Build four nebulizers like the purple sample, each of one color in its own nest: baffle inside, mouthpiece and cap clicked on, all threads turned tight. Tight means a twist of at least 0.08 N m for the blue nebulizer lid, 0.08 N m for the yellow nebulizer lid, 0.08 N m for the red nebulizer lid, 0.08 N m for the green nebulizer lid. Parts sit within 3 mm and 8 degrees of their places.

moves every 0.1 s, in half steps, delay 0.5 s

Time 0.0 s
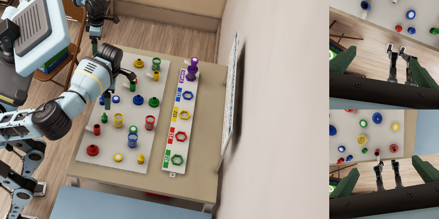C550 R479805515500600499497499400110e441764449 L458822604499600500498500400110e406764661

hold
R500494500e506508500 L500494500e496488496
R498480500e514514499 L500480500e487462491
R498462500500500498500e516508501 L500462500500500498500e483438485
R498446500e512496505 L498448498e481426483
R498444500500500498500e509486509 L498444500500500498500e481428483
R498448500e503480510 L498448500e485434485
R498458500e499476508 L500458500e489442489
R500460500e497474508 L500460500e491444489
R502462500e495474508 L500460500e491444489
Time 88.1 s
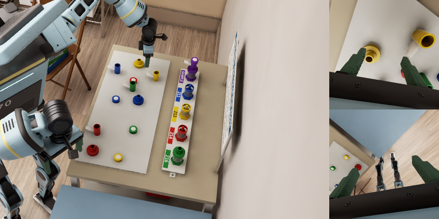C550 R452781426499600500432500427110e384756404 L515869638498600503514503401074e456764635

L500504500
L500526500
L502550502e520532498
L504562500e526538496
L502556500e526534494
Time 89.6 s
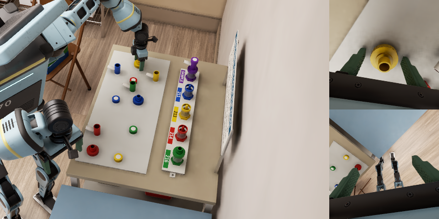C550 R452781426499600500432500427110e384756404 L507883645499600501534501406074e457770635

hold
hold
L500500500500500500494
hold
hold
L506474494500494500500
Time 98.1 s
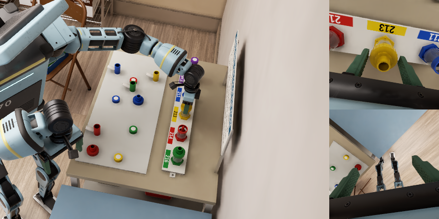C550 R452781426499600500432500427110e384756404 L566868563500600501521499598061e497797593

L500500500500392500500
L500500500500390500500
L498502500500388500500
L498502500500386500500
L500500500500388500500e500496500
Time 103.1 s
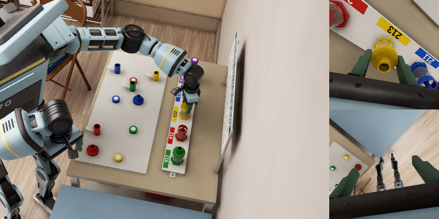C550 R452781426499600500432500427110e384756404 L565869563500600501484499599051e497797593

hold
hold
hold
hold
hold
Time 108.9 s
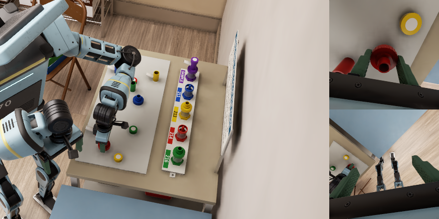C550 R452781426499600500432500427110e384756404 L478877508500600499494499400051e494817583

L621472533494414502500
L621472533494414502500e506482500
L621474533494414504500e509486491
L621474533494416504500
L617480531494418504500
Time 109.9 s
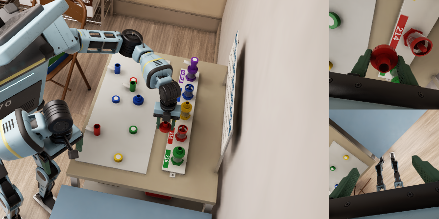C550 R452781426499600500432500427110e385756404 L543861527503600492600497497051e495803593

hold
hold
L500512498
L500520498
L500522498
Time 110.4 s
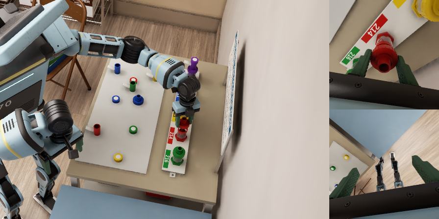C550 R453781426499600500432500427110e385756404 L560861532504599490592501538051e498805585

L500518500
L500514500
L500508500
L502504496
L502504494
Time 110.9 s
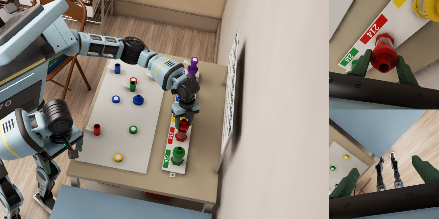C550 R453781426499600500432500427110e385756404 L560864531504599490592500538051e498806585

L502504494502500502500
L502506498508500503500
L500506502514500505500
L498506502517500507500
L498504502512500505500
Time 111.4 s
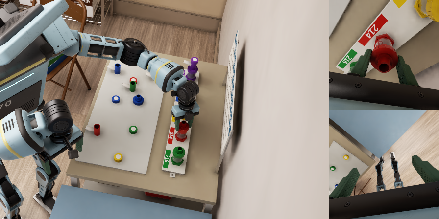C550 R452781426499600500432500427110e385756404 L561866531504599490592500538051e498807584

hold
L500500502
hold
hold
hold
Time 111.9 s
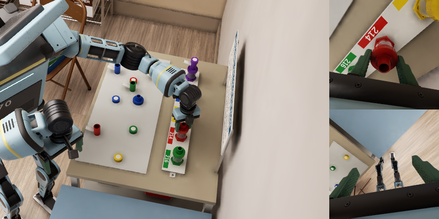C550 R452781426499600500432500427110e385756404 L560868531500600499592500538051e499807578

L500500502500536500500
L500500500500572500500
L500500500500594500500e502490502
L500500500500604500500
L502500502500610500500
L500500502500608500500
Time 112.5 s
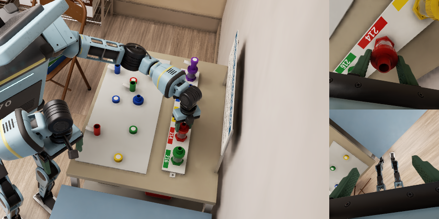C550 R452781426499600500432500427110e385756404 L561868531500600501593500538051e500807576

L500500500500610500500
L500500500502610500500
L500500500502610500500e504490500
L500500500500610500500
L500500500500610500500
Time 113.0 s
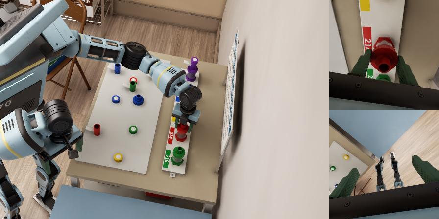C550 R452781426499600500432500427110e384756404 L560868531499600500590501456051e500806577

L500500500500610500500
L500500500500610500500
L500500500502610500500
L500500500502610500500e502490500
L500500500500608500500
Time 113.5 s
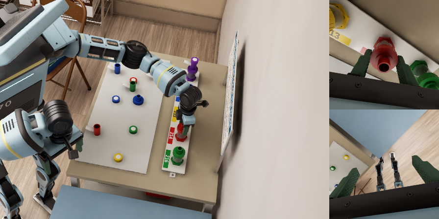C550 R452781426499600500432500427110e385756404 L560868531499600501520501402051e500804577

L500500500500610500500
L500500500500610500500
L500500500500608500500
L500500500500610500500
L500500500500610500500e502490502
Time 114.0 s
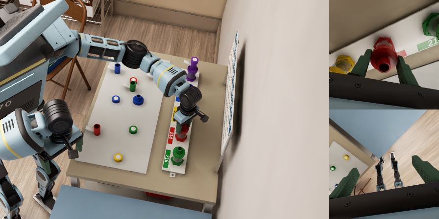C550 R452781426499600500432500427110e385756404 L560868531500600501421501439051e501803577

L500500500500610500500
L500500502500610500500
L500500500500608498500
L500500500500608498500
L500500500500610500500
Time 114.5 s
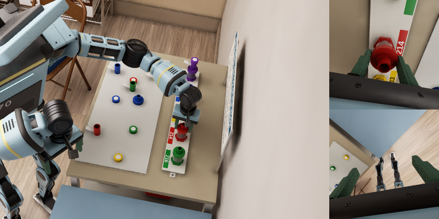C550 R452781426499600500432500427110e385756404 L560868531500600501406499535051e501803577

L500500500500600500500
L500500500500586500500e502492500
L500500500500554500500
hold
hold
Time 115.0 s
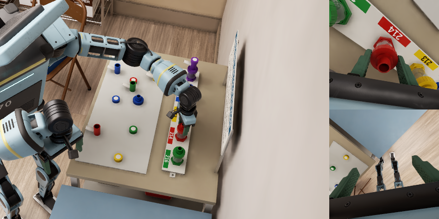C550 R452781426499600500432500427110e385756404 L560868531500600500480500598051e501802578

hold
L500500500500500500510
hold
hold
hold
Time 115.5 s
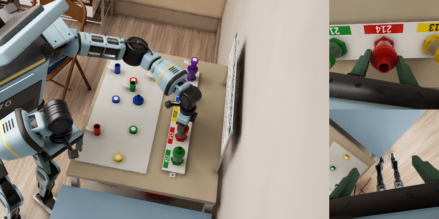C550 R452781426499600500432500427110e385756404 L560868531500600500541500591051e501801578

L500500500500480500500
L500500500500446500500
L500500500500416500500
L500500500500398500500
L500500500500390500500
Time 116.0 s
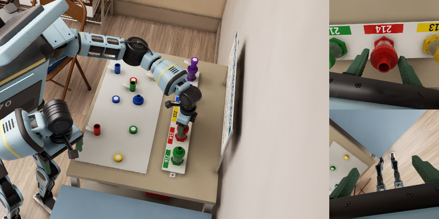C550 R452781426499600500432500427110e385756404 L560868531500600500541500591061e501801578

L500500500500388500500
L500502500500388502500e500498496
L500502500500388502500
L502498500500388500500
L500502502502390500500
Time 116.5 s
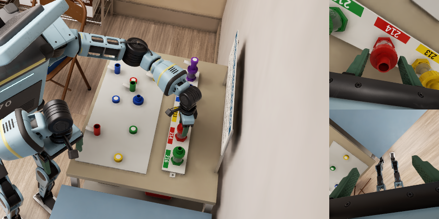C550 R452781426499600500432500427110e385756404 L560868531500600500486500599061e501802578

L500500500502388500500
L500500500500388500500
L500500500500388500500e500500502
L500500500500390500500
L500498500500388500500
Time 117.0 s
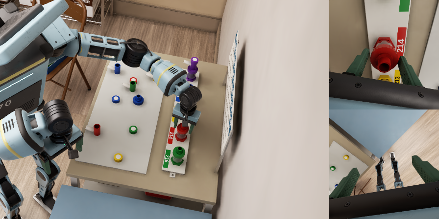C550 R452781426499600500432500427110e384756404 L560869531500600500404500528061e501802577

L500498500500388500500
L500500500500388500500
L500502500500388500500e498500500
L500500500500388500500
L500500500500388500500
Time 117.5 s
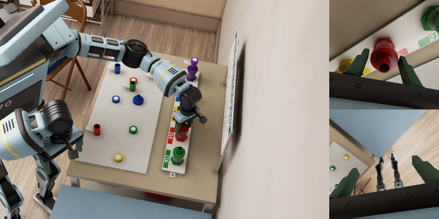C550 R452781426499600500432500427110e385756404 L560869531500600501427500432061e501803577

L498502500500392500500
L500500500500402500500
L500500500500428500486
L500500500500466500500
L500500500
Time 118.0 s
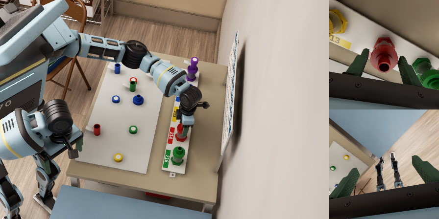C550 R452781426499600500432500427110e384756404 L561868531500600501511501401061e500804577

L500500500500500500493
L500500500500520500500
L500500500500554500500
L500500500500584500500e502490504
L500500500500600500500
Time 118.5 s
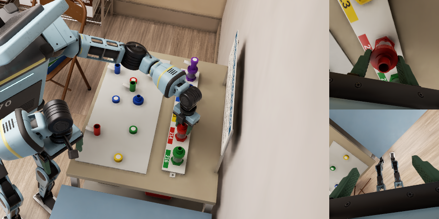C550 R452781426499600500432500427110e385756404 L560869531499600501575501434051e500806577

L500500500498606500500
L500500500500608500500
L500500500500608500500
L500500500500610500500
L500500500500610500500e502490500
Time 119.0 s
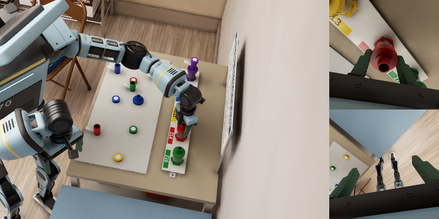C550 R452781426499600500432500427110e385756404 L560869531500600501538501408051e500805577

L500500500500610500500
L500500500500610500500
L500502500500610500500
L500500500500610500500
L500500500500610500500
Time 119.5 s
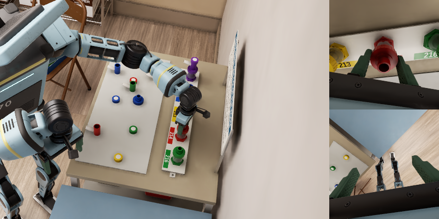C550 R452781426499600500432500427110e385756404 L560869531500600501442500419051e500804577

L500500500500610500500
L500500500500610500500e502490502
L500500500502608500500
L500500502500610500500
L500500502500612500500
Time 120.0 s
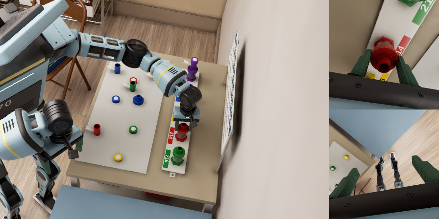C550 R452781426499600500432500427110e384756404 L560869531500600500400500497051e501803577

L500500502500610498500
L500500502500604498500
L500500502500598500500
L500500500502572500500
L500500500502536500500
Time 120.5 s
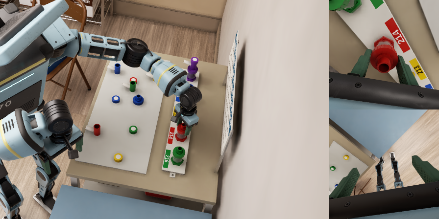C550 R452781426499600500432500427110e385756404 L560869531499600500453499589051e501802577

hold
hold
L500500500500506500517
hold
L500500500500504500500
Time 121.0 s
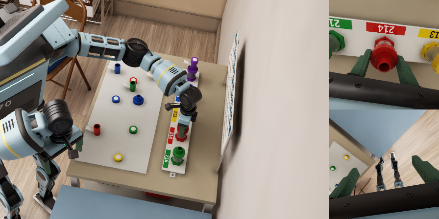C550 R453781426499600500432500427110e385756404 L560869531499600501529500596052e501802577

hold
hold
hold
L498470502500498500500e503480510
L494440504500492500506
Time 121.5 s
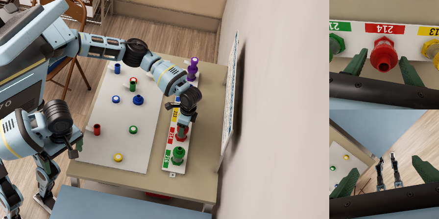C550 R452781426499600500432500427110e385756404 L561869531499600501532499595068e501802577

L479430520500468500500
L463444537500440500500
L454468550500418500500
L446490554500406500500
L444506556500404502500
L442512557500402502500
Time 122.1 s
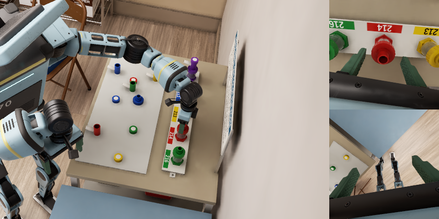C550 R453781426499600500432500427110e385756404 L560861531500600501528499596074e501798579

L444518556500402500500
L444522556500402500500
L444524556498402500500
L444524554498404502500
L442524557500402502500
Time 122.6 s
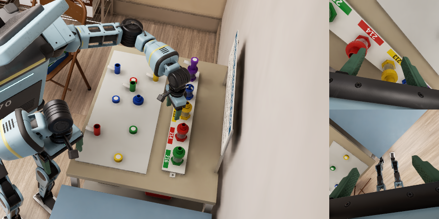C550 R452781426499600500432500427110e385756404 L546856545500600501451499587074e495793599

L446524554500404500500
L446524556500402500500
L444526556500402502500e461466535
L442526557500402502500
L446524554500404500500
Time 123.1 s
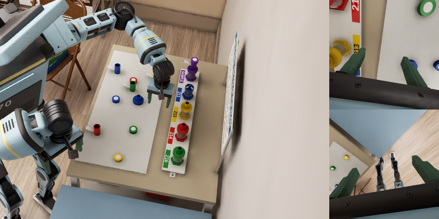C550 R452781426499600500432500427110e385756404 L532861559500600500403500524074e485785615

L453518548500420500500
L463516535500438500500
L481508517500466500500
L494502506500488500500
hold
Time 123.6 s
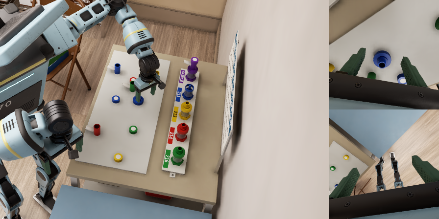C550 R452782426499600500432500427110e385757404 L517867573499600501421500438074e474775625

hold
L500528500
L502554500
L500564500
L500556500
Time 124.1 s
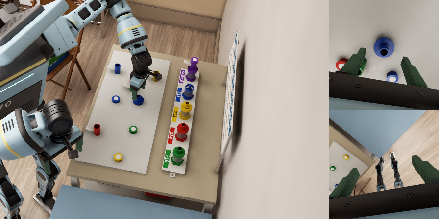C550 R452781426499600500432500427110e385756404 L509870581500600501458501409074e469769628

L500534500
hold
L500500500
L500500500500500500472
hold
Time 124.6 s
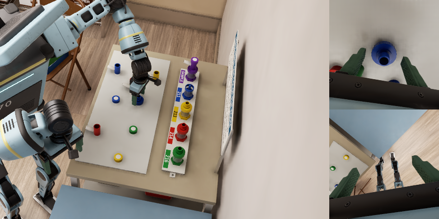C550 R453781426499600500432500427110e385756404 L509881581499600501458501409074e473773626

hold
hold
hold
hold
L500498500500500500494
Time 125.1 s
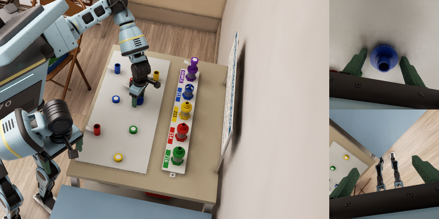C550 R452781426499600500432500427110e385756404 L509884581500600501458501409061e475775625

hold
L500500500
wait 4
L510484501498486500500
L522470504498468500500
L541464509498442498500
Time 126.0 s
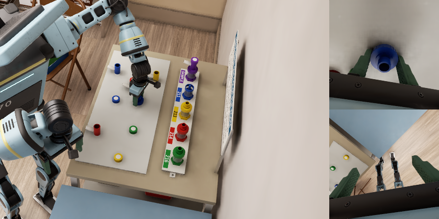C550 R452781426499600500432500427110e385756404 L509884581500600501458501409050e475775625

L555466512498422498500
L563468515498412498500e496508504
L563470515498410498500e502512500
L563472515496408498500
L561476513496410498500
L563476511496412498500
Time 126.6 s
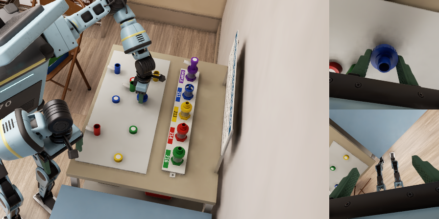C550 R452781426499600500432500427110e385756404 L515878583501600500488500401050e474774625

L563476513496410498500
L563478515494410498500
L563478515494410498500
L561478513494410500500
L563476513492408501500
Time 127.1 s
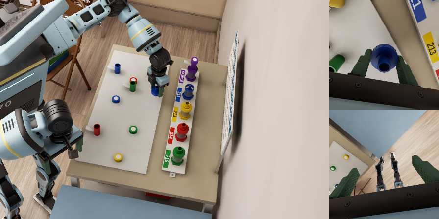C550 R452781426499600500432500427110e385756404 L530871586503600498560497420050e475776625

L563478513492410501500
L563480513492410501500
L563482515492410501500
L561484515492412501500
L551496512494426500500
